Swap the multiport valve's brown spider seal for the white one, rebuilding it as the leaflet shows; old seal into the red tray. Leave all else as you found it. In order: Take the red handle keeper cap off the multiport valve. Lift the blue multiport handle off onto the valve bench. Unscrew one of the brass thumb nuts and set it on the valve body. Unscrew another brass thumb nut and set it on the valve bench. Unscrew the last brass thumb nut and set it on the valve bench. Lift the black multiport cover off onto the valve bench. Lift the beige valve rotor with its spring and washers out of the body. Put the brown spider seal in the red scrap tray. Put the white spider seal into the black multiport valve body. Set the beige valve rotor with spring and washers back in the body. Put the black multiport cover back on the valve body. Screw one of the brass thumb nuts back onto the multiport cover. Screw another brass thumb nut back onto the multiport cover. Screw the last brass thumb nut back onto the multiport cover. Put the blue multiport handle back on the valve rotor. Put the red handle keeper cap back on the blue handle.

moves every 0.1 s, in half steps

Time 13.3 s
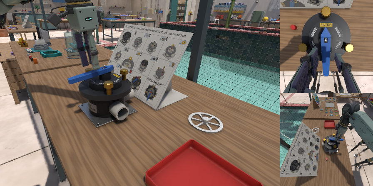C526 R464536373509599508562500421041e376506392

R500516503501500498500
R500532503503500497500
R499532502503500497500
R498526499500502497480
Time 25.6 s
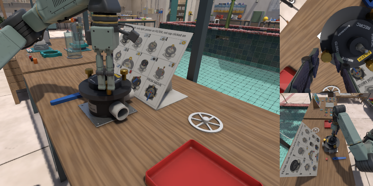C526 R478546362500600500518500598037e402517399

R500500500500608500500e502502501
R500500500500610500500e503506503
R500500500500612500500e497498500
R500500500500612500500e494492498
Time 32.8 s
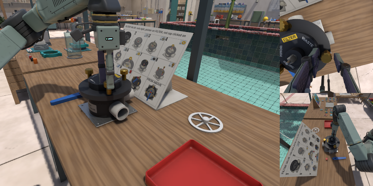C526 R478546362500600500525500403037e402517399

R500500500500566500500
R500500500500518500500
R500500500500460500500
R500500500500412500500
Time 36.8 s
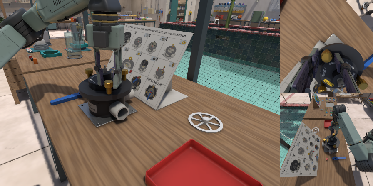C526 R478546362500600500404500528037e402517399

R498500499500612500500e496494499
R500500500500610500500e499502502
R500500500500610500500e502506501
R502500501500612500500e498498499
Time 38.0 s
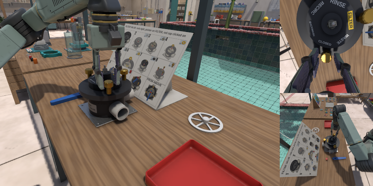C526 R478546362500600500590500545037e402517399

R500500500500612500500e500502500
R500500500500604500483e495490496
R500500500500568500500e494488495
R500500500500518500500
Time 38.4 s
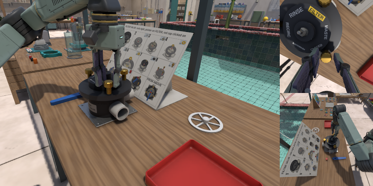C526 R478546362500600500594500466033e401516398

R500500500500458500500
R500500500500412500500
R500500500500394500500e480462484
R500500500500390500493e489480491
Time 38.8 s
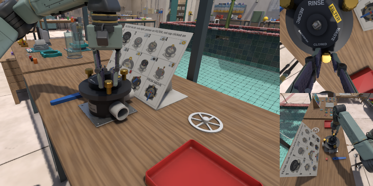C526 R478546362500600500600500508025e397509395

R500500500500390500504e495494496
R500500500500388500500e500502500
R500500500500388500500e503504503
R500500500500388500500e497494497
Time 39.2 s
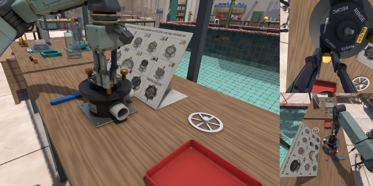C526 R478546362500600500553500585025e397509395

R501500498500388500500e497494497
R501500498500388500500e497500500
R501500498500388500500e498498499
R501500498500390500500e498498499
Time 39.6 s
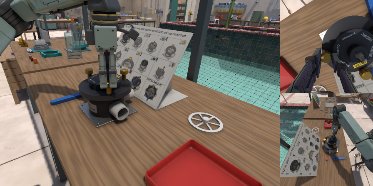C526 R478546362500600500472500596025e397508395

R501500498500390500500e502502501
R503500500500388500500e503504503
R503500500500390500500e500500500
R500500500500390500500e498498499
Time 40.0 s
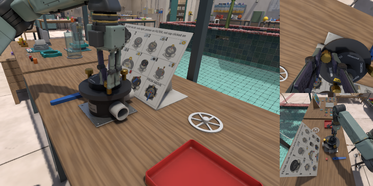C526 R478546362500600500410500543025e397508395

R500500500501390498500e499502502
R500498500501388498500e500504503
R502496501500390500500e497492495
R502496501500398500500
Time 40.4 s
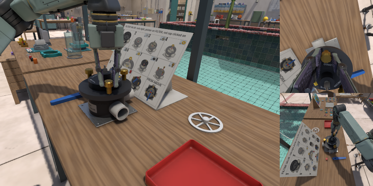C526 R478546362500600500408500462025e397507394

R500496500500436500500
R500498500501478498500
hold
R500500500500500500500
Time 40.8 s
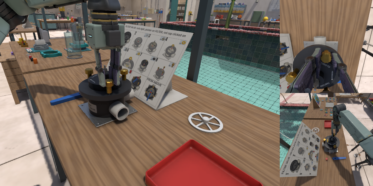C526 R478545362500600500422500437025e395503392

R500496500
R500478500500506500500
R500462497500514500500
R496466489500532500500e513506506
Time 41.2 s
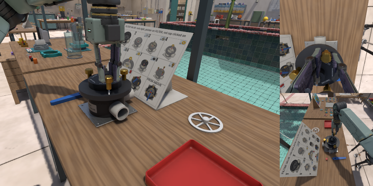C526 R478541362500600500419500441025e395502391

R492480478500550500500e517520514
R487506466500568500500e520534519
R481530454500580500500e522546523
R480546448500590500500e529558528
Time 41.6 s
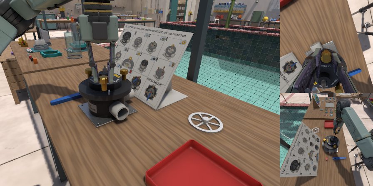C526 R475542355501600500401501485025e399509395

R479556450499596502500e534566528
R481560454499598502500e525552520
R483562458500598500500e517540514
R485566462500598500500e509524508
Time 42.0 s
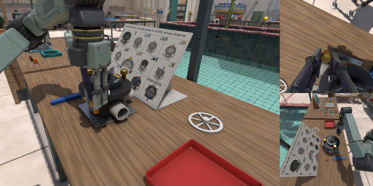C526 R471555344500600500417500556025e405520400

R488566470499592502500e508528509
R492558481499580502500e499518507
R496550489498562499500e498520506
R498538496498536499500
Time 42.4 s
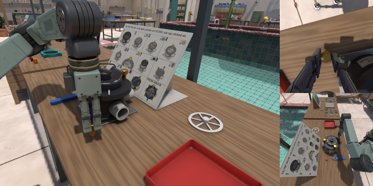C526 R469568340500600500463500593025e406525401

R498526499
hold
R500502500500500500512
hold
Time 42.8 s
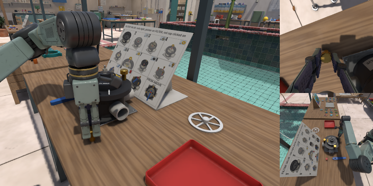C526 R469571339500600499468501595026e406528402

hold
hold
hold
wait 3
R500502500
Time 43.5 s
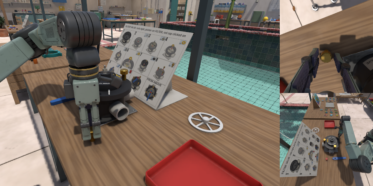C526 R469571339500600499468501595037e406528402

hold
hold
hold
R500480500500506500500
R503458503500518500500e503478493
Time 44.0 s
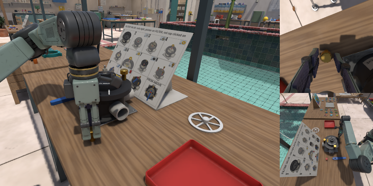C526 R469570339500600499470501595037e406527402

R511442509500550500500e504466488
R520436516500580500500e507466488
R533440526500592500500e518482491
R542448534500596500500e518482491
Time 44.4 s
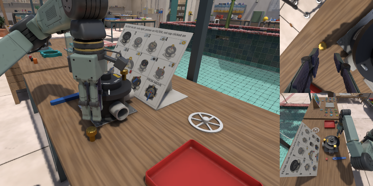C526 R473557343500600500521500598037e408521400

R546456542500596500500e513478490
R543460548501596498500e510482490
R540464556501598498500e509488492
R539468560501598498500e508488494
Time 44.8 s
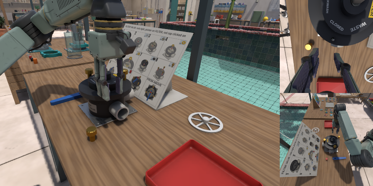C526 R483548353500600500580500560037e410518398

R534472563500600500500e504490495
R525476567500598500500e498490496
R519478572501596498500e493490497
R512480574501598498500e488492498
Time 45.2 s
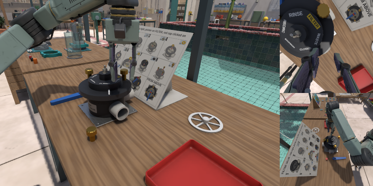C526 R489542368500600499600500491037e411515397

R505484576501600498500e484492500
R498490576501596498500e479492501
R490496572501590498500e479500504
R488504562500582500500e484512507
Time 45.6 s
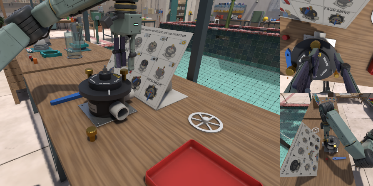C526 R488539384500600500569500427037e407515397

R491518546500574500500e481504505
R494530526501562498500e482508506
R496532512503540500500
R499528504500518500483
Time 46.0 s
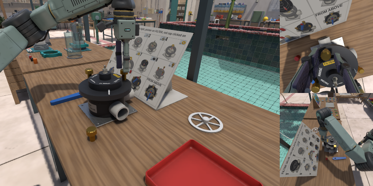C526 R487545391500600500531500405037e403518399

R500516500500504500500
hold
hold
R500500500500498500500
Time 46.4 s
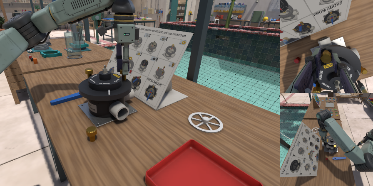C526 R487547391500600500529500404026e403519399

hold
hold
R500500500500500500493
R500500500500500500504
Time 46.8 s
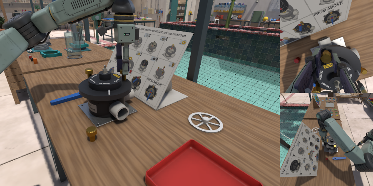C526 R487547391500600500529500404025e403519399

hold
hold
R500500500500452500500
R500500500500406500500
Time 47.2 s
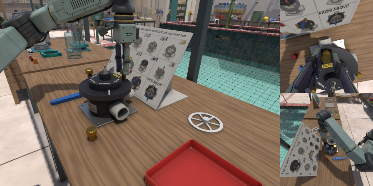C526 R487547391500600500552500414025e403518399

R500500500500390500500
R500500500500390500500
R500500500500388500500e487458481
R500500500500388500500e492474488
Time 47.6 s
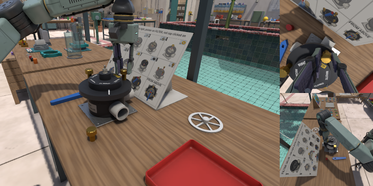C526 R487547391500600500598500480025e400510396

R500500500500388500500e499488494
R501500498500388500500e501498498
R501500498500388500500e501496498
R501500498500388500500e503504503
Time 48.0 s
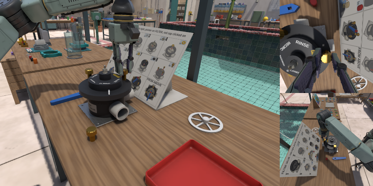C526 R487547392500600500580500560025e399509395

R501500498500390500500e501498498
R501500498500390500500e503502500
R501500498500390500500e502502501
R503500500500388500500e503504503
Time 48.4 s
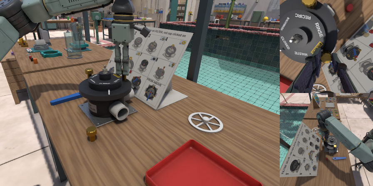C526 R486547391500600500509500600025e399509395

R503500500500388500500e501496498
R503500500500390500500e500500500
R503500500500390500500e500506503
R503500500501386498500e500502500
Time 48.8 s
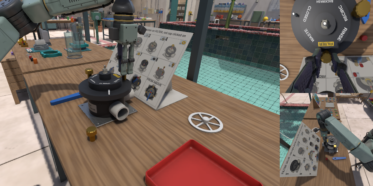C526 R486547391500600500433500574025e400509395

R503500500501390498500e500500500
R503500500500388500500e500496497
R503500500500390500500e501498498
R503500500500388500500e500498500
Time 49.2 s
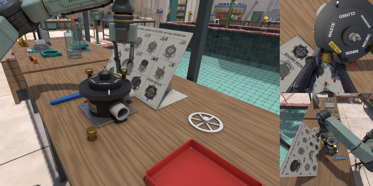C526 R487547391500600500400500499025e399509395

R502500501502388501500e505506504
R502500501502388501500
R502500501500388500500e500494497
R502500501500396500500e500500500
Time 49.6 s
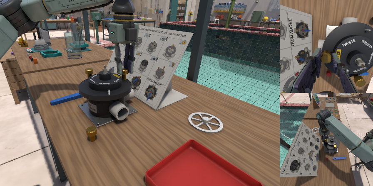C526 R487546391500600500433500425025e399508395

R502500501500434500500
R502500501500478500500
hold
hold
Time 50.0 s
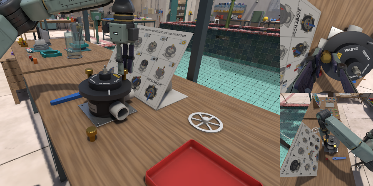C526 R487546391500600500449500414025e399507394

R502500501500546500512
R502500501500594500500
R500500500500610500500
R500500500500610500500e513542519
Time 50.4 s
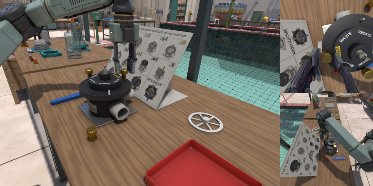C526 R487546391500600500407500463037e401512397

R500500500500610500500
R500502500500612500500e508518506
R500500500500608500500e502502501
R500500500500608500500e503504503
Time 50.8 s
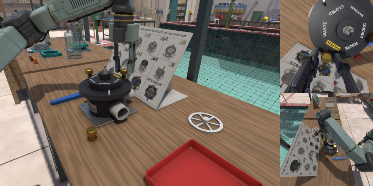C526 R487546391500600500410500544037e403517399

R500500500500612500500e500500500
R500502500500610500500e500502500
R500500500500612500500e497496497
R500500500500610500500
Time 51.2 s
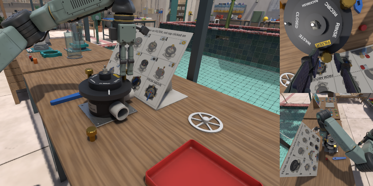C526 R487547391500600500472500596037e403517399

R500500500500610500500e498498499
R500500500500612500500
R500498500500612500500e497492497
R501500498500612500500
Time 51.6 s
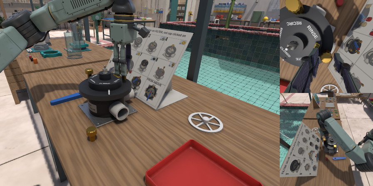C526 R487546391500600500553500585037e403518399

R500500500500610500500e500498500
R500502500500610500500e498496499
R500500500500608500500e498496499
R500500500500608500500e500500500
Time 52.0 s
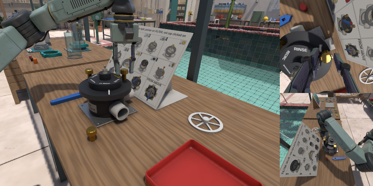C526 R487547391500600500598500518037e403517399

R500500500500610500500e502504501
R500500500499612502500e500500500
R500500500499612502500e503500500
R500500500500610500500e498496499
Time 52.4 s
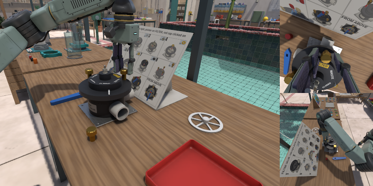C526 R487547391500600500579500439037e403518399

R500500500500612500500
R500500500500602500483
R500500500500564500500
R500500500500518500500
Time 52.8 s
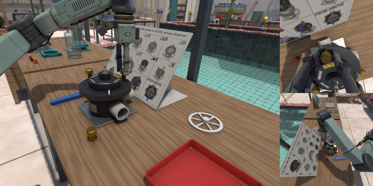C526 R487546391500600500531500405030e404521400

R500500500500460500500e492482494
R500500500500412500500
R500500500500392500500
R500500500500388500493
